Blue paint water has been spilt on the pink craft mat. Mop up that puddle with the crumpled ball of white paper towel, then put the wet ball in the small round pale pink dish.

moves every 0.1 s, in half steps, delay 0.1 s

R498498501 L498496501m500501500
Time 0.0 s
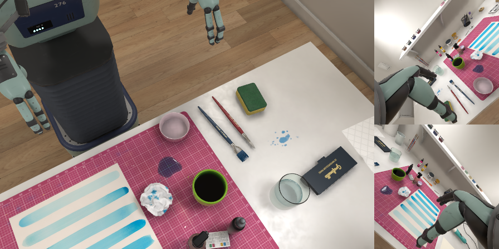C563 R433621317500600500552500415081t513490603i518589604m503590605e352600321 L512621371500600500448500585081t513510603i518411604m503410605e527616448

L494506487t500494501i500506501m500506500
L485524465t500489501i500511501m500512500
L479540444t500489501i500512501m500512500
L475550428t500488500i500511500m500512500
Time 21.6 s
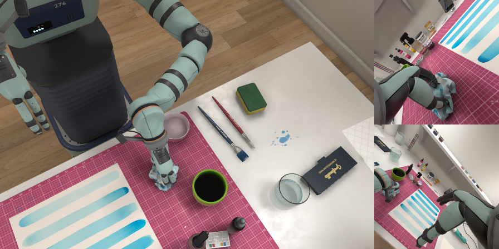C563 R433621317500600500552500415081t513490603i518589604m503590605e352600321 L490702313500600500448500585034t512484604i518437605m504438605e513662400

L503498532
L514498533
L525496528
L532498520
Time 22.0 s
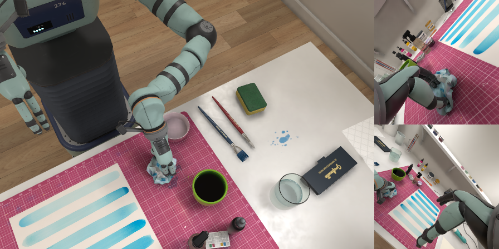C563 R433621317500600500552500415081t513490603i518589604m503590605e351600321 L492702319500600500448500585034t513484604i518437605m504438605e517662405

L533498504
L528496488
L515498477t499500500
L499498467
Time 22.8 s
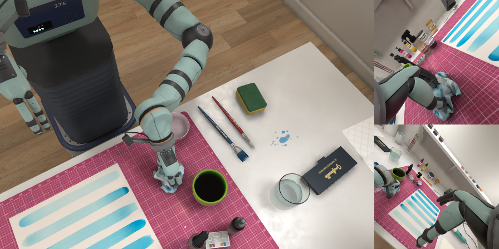C563 R433621317500600500552500415081t513490603i518589604m503590605e352600321 L493702309500600500448500585034t512484604i518437605m504438605e511662398

L457496495
L463496507
L477498521
L488498530
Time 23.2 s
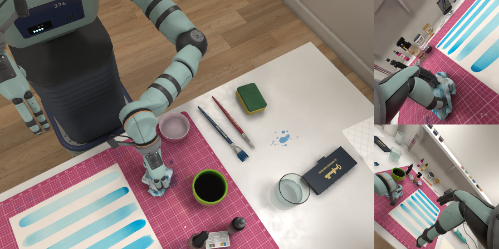C563 R433621317500600500552500415081t513490603i518589604m503590605e351600321 L486702309500600500448500585034t512484604i518437605m504438605e508662396

L506496535
L519498533
L529498526
L534496514
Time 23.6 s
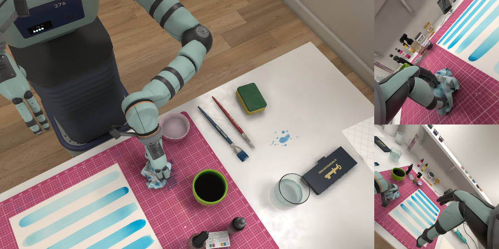C563 R433621317500600500552500415081t513490603i518589604m503590605e351600321 L489702316500600500448500585034t512484604i518437605m504438605e514663402

L530498498
L522498487
L500496482
L479496484e481494476
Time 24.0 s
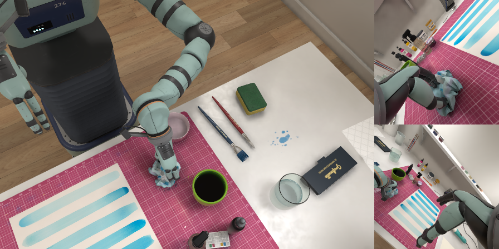C563 R433621317500600500552500415081t513490603i518589604m503590605e352600321 L493702314500600500448500585034t512484604i518437605m504438605e514662402

L462498499
L454498516
L453496526
L454498529
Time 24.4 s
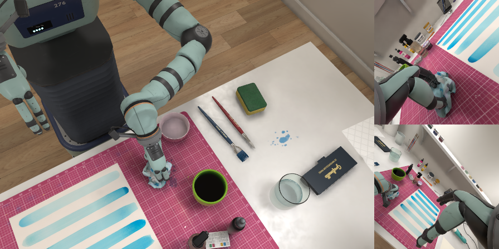C563 R433621317500600500552500415081t513490603i518589604m503590605e351600321 L484702316500600500448500585034t512484604i518437605m504438605e512662400

L458498528
L461496524
L465498520t501501500i500501500
L472498516
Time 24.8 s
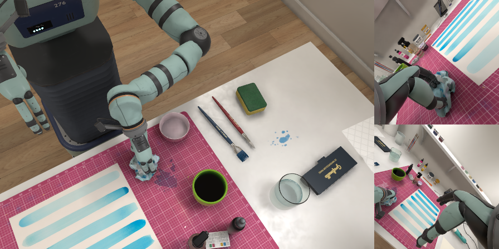C563 R433621317500600500552500415081t513490603i518589604m503590605e351600321 L475702320500600500448500585034t512483604i518437605m504438605e511663399

L486496512
hold
L499498503
hold
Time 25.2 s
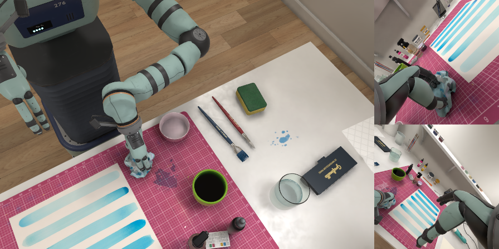C563 R433621317500600500552500415081t513490603i518589604m503590605e351600321 L474702322500600500448500585034t513484604i518437605m504438605e511664399

hold
hold
L521498503
L544498503
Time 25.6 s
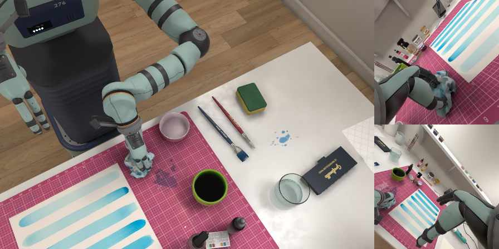C563 R433621317500600500552500415081t513490603i518589604m503590605e351600321 L475702322500600500448500585034t513484604i518438605m504438605e511663400

L555496493
L553496480
L544498467
L535498458
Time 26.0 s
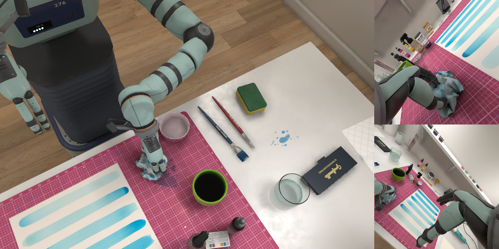C563 R433621317500600500552500415081t513490603i518589604m503590605e351600321 L487702317500600500448500585034t513484604i518438605m504438605e513663402

L522496455i500499500
L513496454t499499500
L502498459
L495496471
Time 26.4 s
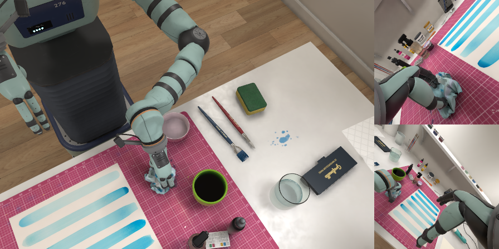C563 R433621317500600500552500415081t513490603i518589604m503590605e351600321 L490702307500600500448499585033t512484604i518438605m504438605e509662396

L492496484
L492498497
L494498514
L498496528
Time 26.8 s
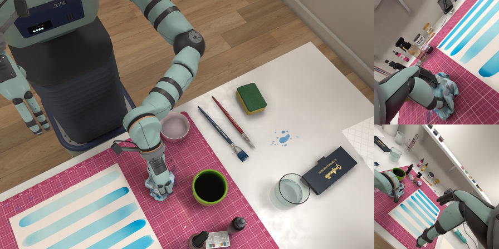C563 R433621317500600500552500415081t513490603i518589604m503590605e351600321 L489702306500600500448500585033t512483604i518437605m504438605e507662395

L507496537t501501500
L512498538
L522498531e523496524
L529496523
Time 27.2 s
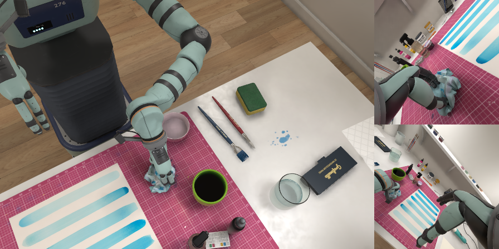C563 R433621317500600500552500415081t513490603i518589604m503590605e351600321 L492702313500600500448500585034t513484604i518437605m504438605e513662401

L531496509t499500500
L527498496
L521498485
L511496477
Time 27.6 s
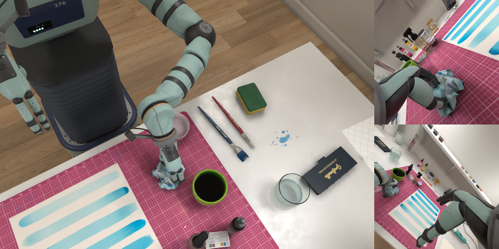C563 R433621317500600500552500415081t513490603i518589604m503590605e351600321 L497702313500600500448500585034t513484604i518437605m504438605e515662403

L498496474
L488498475
L479498484
L472496494
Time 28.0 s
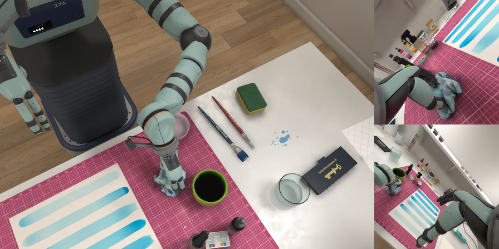C563 R433621317500600500552500415081t513490603i518589604m503590605e352600321 L496702307500600500448500585034t512484604i518437605m504438605e510661397

L470496508
L472498521
L484498530
L492496538
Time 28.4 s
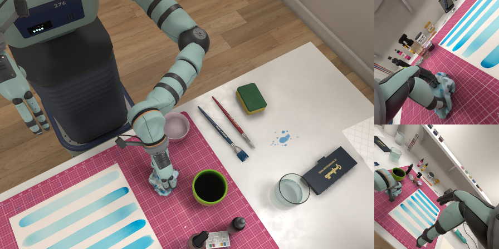C563 R433621317500600500552500415081t513490603i518589604m503590605e351600321 L491702309500600500448500585034t512484604i518437605m504438605e510662397

L504496540
L514498538
L523498529
L531498518
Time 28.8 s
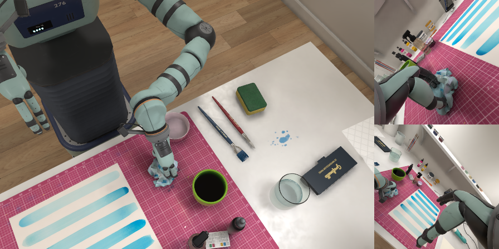C563 R433621317500600500552500415081t513490603i518589604m503590605e351600321 L493702318500600500448500585034t512484604i518437605m504438605e516663405

L531496505
L528496493
L518498482
L508498476
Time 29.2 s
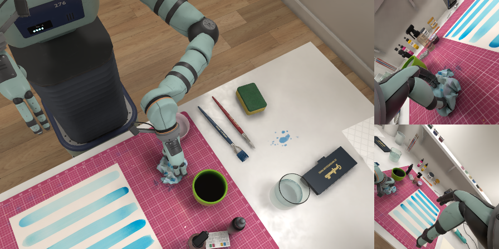C563 R433621317500600500552500415081t513490603i518589604m503590605e351600321 L499702317500600500448500585034t512484604i518437605m504438605e517662406

L494496474
L484496477
L477498485
L471496496
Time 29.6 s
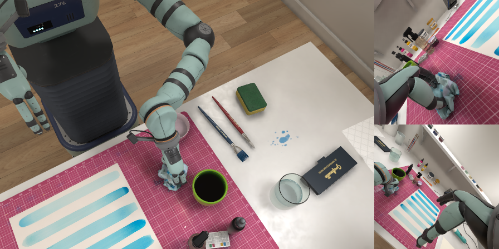C563 R433621317500600500552500415081t513490603i518589604m503590605e351600321 L497702311500600500448500585034t512484604i518437605m504438605e513662401

L470496512
L476498523e504498504
L486498534
L495496540
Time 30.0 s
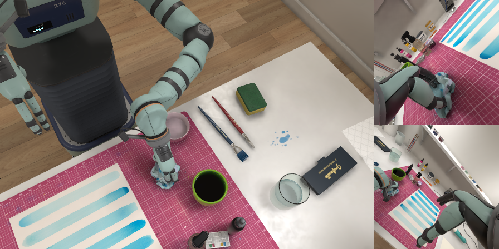C563 R433621317500600500552500415081t513490603i518589604m503590605e351600321 L492702315500600500448500585034t512484604i518437605m504438605e514662402

L509496540
L515498535
L511498521
hold
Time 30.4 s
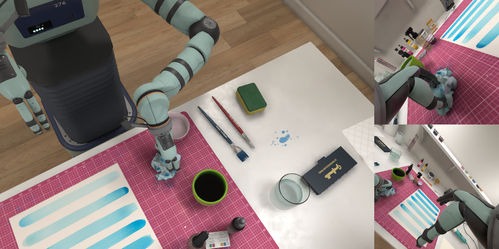C563 R433621317500600500552500415081t513490603i518589604m503590605e351600321 L494702322500600500448500585034t512484604i518437605m504438605e518662407

hold
hold
hold
hold
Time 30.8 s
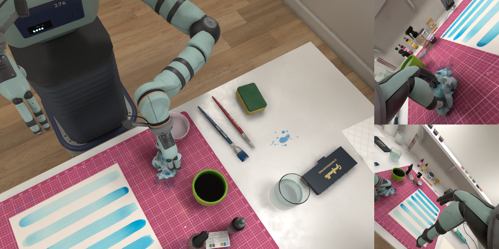C563 R433621317500600500552500415081t513490603i518589604m503590605e351600321 L494702322500600500448500585034t512484604i518437605m504438605e518662408

hold
L498498501
hold
hold
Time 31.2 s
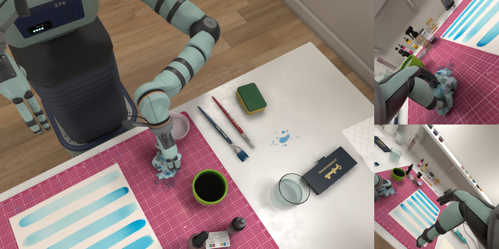C563 R433621317500600500552500415081t513490603i518589604m503590605e351600321 L494702322500600500448500585034t512484604i518437605m504438605e518662408

L511498495
L524498486
L524498477i500500501
L516498470
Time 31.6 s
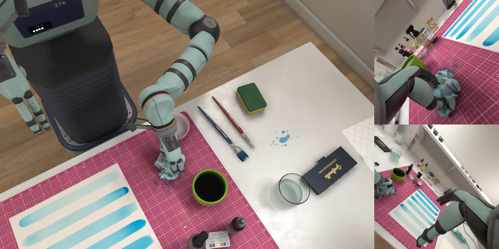C563 R433621317500600500552500415081t513490603i518589604m503590605e351600321 L498702319500600500448500585033t512484604i518438605m504438605e518662407

L505498466t501500501m500499501
L496498464
L485498465t501500500
L476498470i501497500
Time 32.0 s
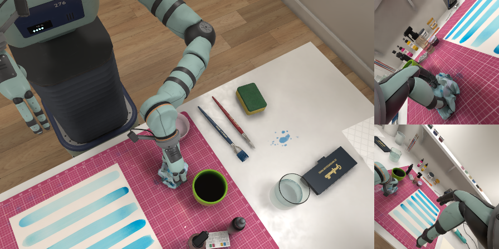C563 R433621317500600500552500415081t513490603i518589604m503590605e352600321 L498702312500600500448500585033t513484605i517439606m504438605e515662403

L469498473t500500499
L466498477m500499500
L467498478i500498500m500498500
L470498475
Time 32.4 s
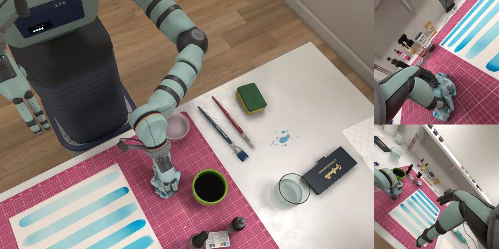C563 R433621317500600500552500415081t513490603i518589604m503590605e352600321 L492702306500600500448500585034t513484604i518437606m503437605e509662396

L481498471
L496498469
L514498475
L529498486
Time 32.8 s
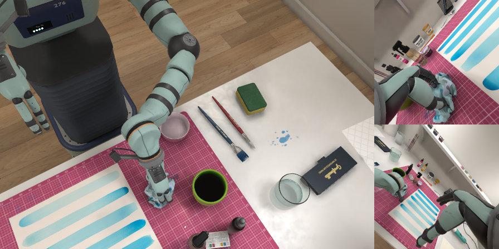C563 R433621317500600500552500415081t513490603i518589604m503590605e351600321 L490702298500600500448500585034t513484604i518437605m504437605e502661390

L536498500
L537498515m499500500
L529498528
L521498537
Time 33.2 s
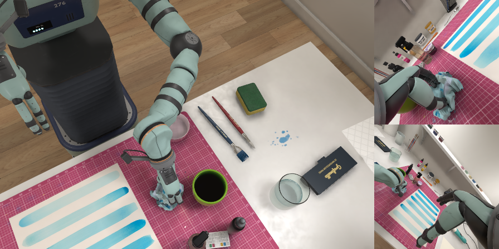C563 R433621317500600500552500415081t513490603i518589604m503590605e351600321 L497702300500600500448500585035t513484604i518436605m503437605e506661393

L509498540
L498498541i500501500e523500524
L486498534m501501500
L473498527
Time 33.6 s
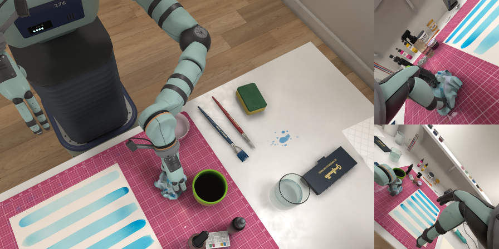C563 R433621317500600500552500415081t513490603i518589604m503590605e351600321 L497702308500600499448501585035t513484604i518436606m503437605e512661399

L466498512
L463498498i500502500
L463498485
L471498477
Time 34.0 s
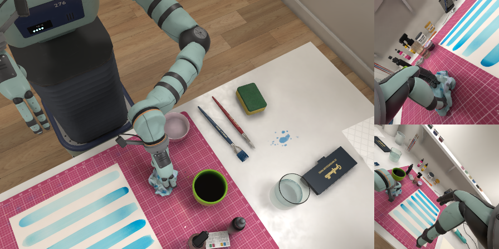C563 R433621317500600500552500415081t513490603i518589604m503590605e351600321 L490702308500600500448500585034t513484604i518438606m504438605e509662396

L485498470
L501498466
L518498478
L531498491i500498499
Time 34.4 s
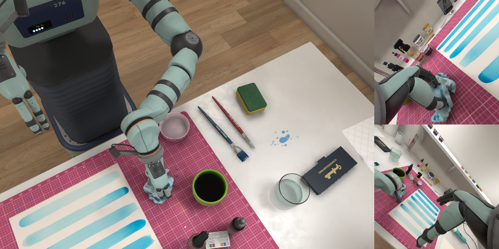C563 R433621317500600500552500415081t513490603i518589604m503590605e351600321 L490702302500600500448500585033t513484604i518440605m504438605e505661392

L538498501i500497499m500499500
L539498503i500497500
L529498490
L515498477t500500501i500500501m499498501
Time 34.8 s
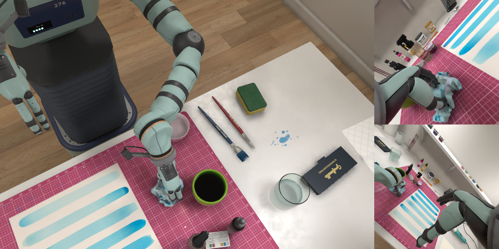C563 R433621317500600500552500415081t513490603i518589604m503590605e351600321 L497702300500600500448500585034t513484604i518437605m504438605e506661393

L498498470
L485498470
L482498473t500499500
L485498479i500499500
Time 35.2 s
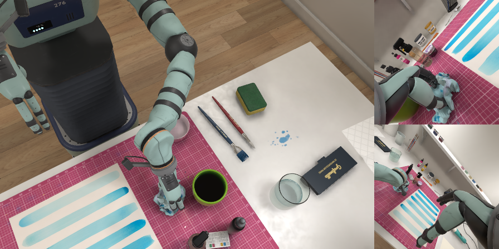C563 R433621317500600500552500415081t513490603i518589604m503590605e352600321 L496702294500600500448500585034t512485605i518438605m503438605e501659388

L490498489
L495498498t501499499m501498500
Li500499500
Lt501499500
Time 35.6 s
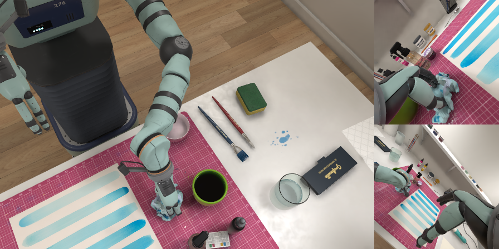C563 R433621317500600500552500415081t513490603i518589604m503590605e351600321 L495702292500600500448500585034t513483604i518437605m503437605e497659385

hold
Lt500501500
Lt500497500i500504500m500504500
Lt500495500i500505500m500505500
